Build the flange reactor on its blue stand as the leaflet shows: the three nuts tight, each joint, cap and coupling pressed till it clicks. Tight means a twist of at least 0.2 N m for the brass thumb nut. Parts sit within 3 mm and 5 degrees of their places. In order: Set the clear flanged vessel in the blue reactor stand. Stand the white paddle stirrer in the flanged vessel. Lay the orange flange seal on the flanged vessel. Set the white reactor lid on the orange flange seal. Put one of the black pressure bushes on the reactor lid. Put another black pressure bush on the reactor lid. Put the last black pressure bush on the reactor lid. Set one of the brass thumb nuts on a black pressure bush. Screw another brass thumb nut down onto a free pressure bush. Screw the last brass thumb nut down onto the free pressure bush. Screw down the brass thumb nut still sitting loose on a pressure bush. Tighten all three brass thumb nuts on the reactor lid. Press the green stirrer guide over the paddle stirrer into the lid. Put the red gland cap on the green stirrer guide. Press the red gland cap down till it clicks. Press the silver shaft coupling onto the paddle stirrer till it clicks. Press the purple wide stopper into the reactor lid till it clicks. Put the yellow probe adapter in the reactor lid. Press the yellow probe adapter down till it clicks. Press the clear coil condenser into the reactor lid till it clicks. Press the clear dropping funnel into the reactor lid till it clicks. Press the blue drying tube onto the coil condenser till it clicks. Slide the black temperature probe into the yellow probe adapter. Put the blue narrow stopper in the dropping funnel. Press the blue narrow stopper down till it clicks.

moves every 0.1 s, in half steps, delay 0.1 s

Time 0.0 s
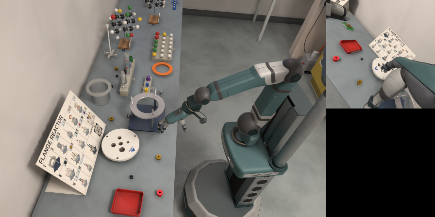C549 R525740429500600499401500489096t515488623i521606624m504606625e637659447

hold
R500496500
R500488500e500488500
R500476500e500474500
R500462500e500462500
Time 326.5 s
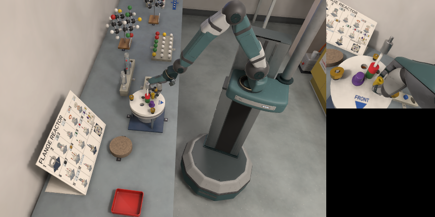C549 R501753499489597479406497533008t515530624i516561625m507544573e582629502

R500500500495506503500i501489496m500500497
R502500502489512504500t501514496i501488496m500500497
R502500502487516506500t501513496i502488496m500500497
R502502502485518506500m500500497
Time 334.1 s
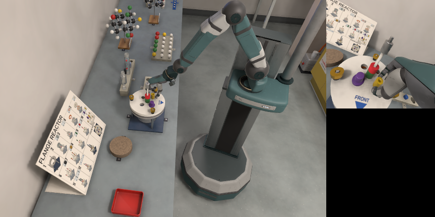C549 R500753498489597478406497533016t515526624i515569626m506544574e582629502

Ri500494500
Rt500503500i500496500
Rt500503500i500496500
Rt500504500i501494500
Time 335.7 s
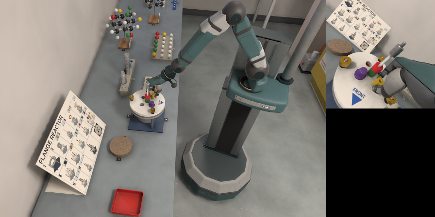C549 R500752498496600497400496506007t516530624i516560625m507544566e582629501

hold
hold
hold
Rt500506498i501493498
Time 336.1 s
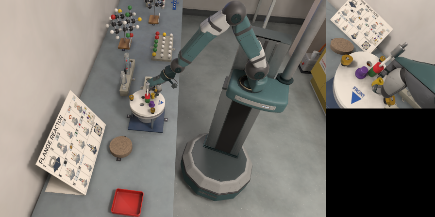C549 R500752498496600498400496505007t516530624i516560625m507544563e582629501

Rt500499500i500499500
Rt500498500i500502500
Rt500496500i500504500m500500501
Rt500496500i500505500
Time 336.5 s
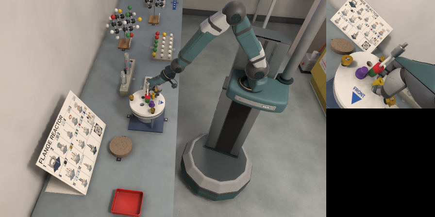C549 R500753498496600497400496505011t516527624i516562626m507544564e582629501

Rt500497500
Rt499500500i500504500m500501503
Ri499503500m500500506
R499500504498502500500
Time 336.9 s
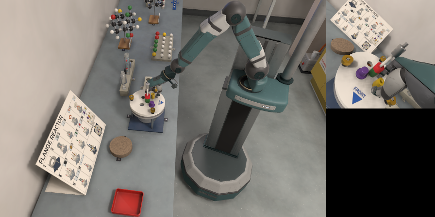C549 R500753498496600497400496505016t515525624i516567626m507544567e582629500

R499500506494510501500m500498504
R501500508490516502500m500499503
R501500508485520504500m499500502
R501500508485520504500m499500502
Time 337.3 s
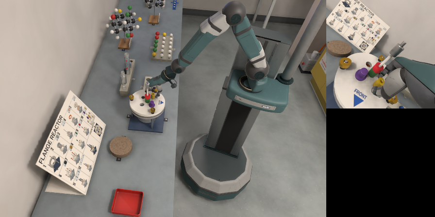C549 R500753498494599490401496516015t515526624i515568626m507543572e582629501

R501500506485520504500m500500502
R501500504486520502500
R501500504486520502500m500501502
R502500502490514502500
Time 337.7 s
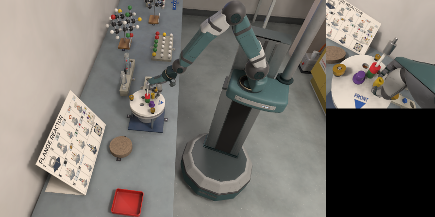C549 R500753498490598480405496530015t515526624i515568626m506543574e582629502

hold
hold
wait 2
R500490500
R500480500
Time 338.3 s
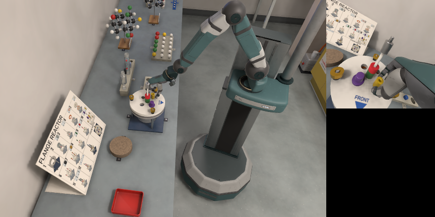C549 R500753498489597479406496533016t515526624i515568626m506544574e583629502

R500472500
R502474500
R509480497
R515486494
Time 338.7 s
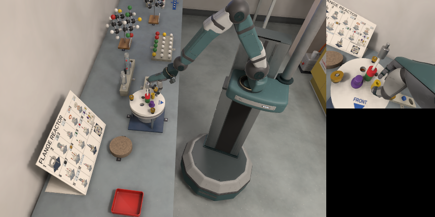C549 R501748498489597479406496533016t515526624i515568626m506544574e586627502

R524494491
R526498492500498500500
R517500492
hold
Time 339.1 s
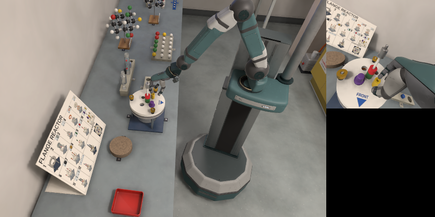C549 R505746497489597479405496532016t515526624i515568626m506544574e590625501

hold
hold
R500508500
R500516500
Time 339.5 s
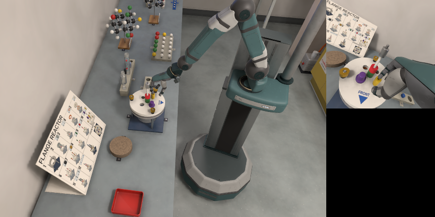C549 R506747497489597478405496532016t515526624i515568626m506544574e590625501

R498522500
R500528500
R500534498
R502538498i499501500
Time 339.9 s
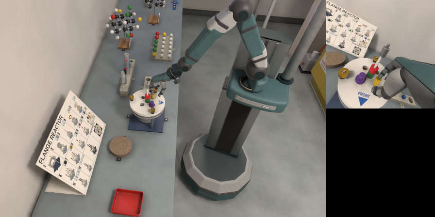C549 R504747497486597479405493532015t515526624i516567625m506544574e588626501

R502544498
R503548496i498503501
R505548497i498505502
Ri497506503
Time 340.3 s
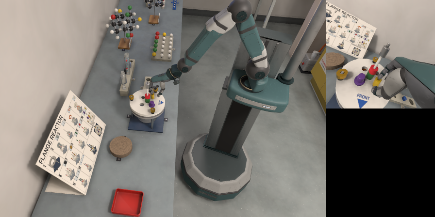C549 R503748497484596479406491532013t515526624i516564623m506544574e586627501

Ri497507504
Ri497509504
R511544496i497510504
R511530496i496511503
R510514498i496512503
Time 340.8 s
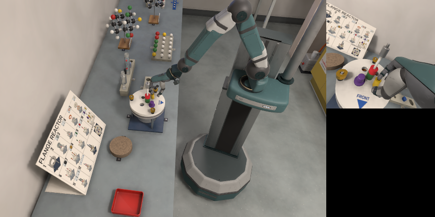C549 R504748497484596479406491532014t515526624i516565624m506544574e587626501

R506504501
R499496504i497510502
R485496508499502494500
R470500512i498507500
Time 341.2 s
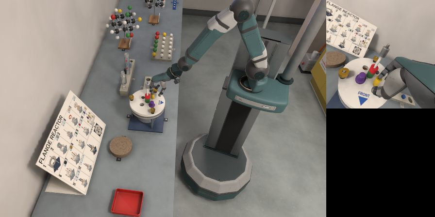C549 R504746497488597479405495532017t515526624i514572627m506544574e589626501

R474514508i500498499
R489522504i502493498
R500530502
R500528502i501496499
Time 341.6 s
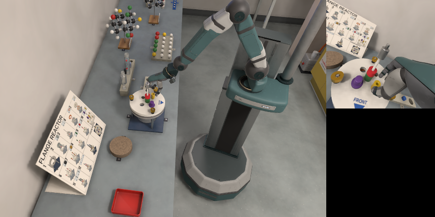C549 R501749498489597479406497533017t515526624i515571626m506544575e584628502

R500520502
Ri500499500
R500500500
R500500500500500500500
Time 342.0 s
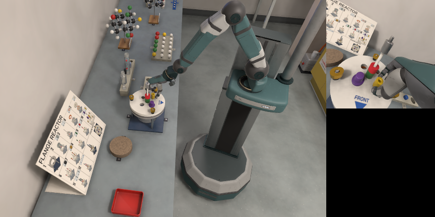C549 R500753499489597479406496533016t515526624i515569626m506544575e582629502

R500500500
R500492500
R500484500
hold
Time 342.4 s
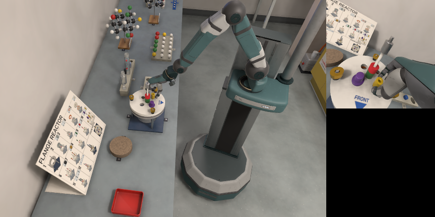C549 R500752499489597479406497533016t515526624i515569626m506544575e583629502

R500496500
R500500500
hold
Rt500503501i500494500
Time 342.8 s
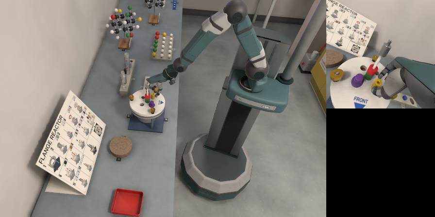C549 R500750499489597479406496533016t515526624i515569626m506544575e584628502

hold
Rt500504500i500494500
Rt500506500i500494500
Ri501494500
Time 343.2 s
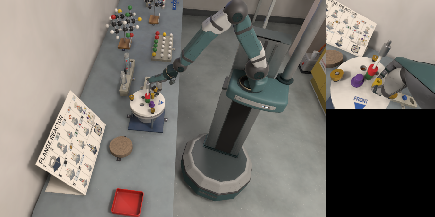C549 R500750499489597479406496533009t515529625i515563626m506544575e584628502

Rt500501499i500497499
Rt500506498i501493497m500500499
Rt501511496i502489496m500500497
Rt501514496i502487496
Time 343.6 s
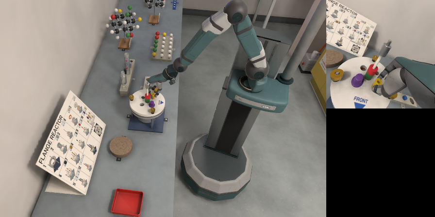C549 R500751499489597479406497533008t515530624i516560625m506544574e584628502

R500496500i502488496m500500497
Ri502487496m500500497
R500496500m500500497
Rm500500497
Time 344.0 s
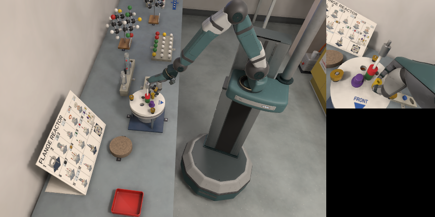C549 R500750499489597479406497533007t515530624i516560625m506544570e584628502

hold
Rt502514496m500500497
Rt502518495i502484494m500500497
Rt504531487i505471486m500500497
Rt506542478i509460476m500500498
